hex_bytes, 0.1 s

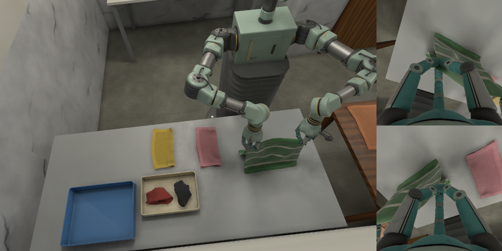R 246 1006 420, 2 98 -20, -57 17 80, 0, tips 0 -6 146, 4 3 149, -11 7 146. L 508 1009 445, 2 98 -19, -42 -17 -89, 4, tips 0 10 145, 6 -4 148, -10 -8 145. Base. Camera 2029, -5 88 48, 100 5 0

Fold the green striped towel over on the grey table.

8277C07D684282180BCF780080080080080080080080080082B8467D87B6844803E34800800800800800800800800800800800800
